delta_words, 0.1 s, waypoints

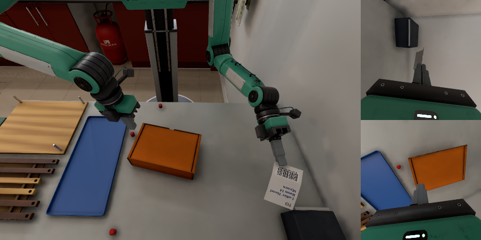R -160 450 302, 20 98 -5, 94 -21 -26, 0. L 290 458 180, 9 29 -95, -12 -95 -30, 0. Base. Camera 619, 0 81 58, 100 0 0

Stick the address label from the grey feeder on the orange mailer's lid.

R right 1 tipaway 0 L left 1 tipaway 0 close 1 B500500500
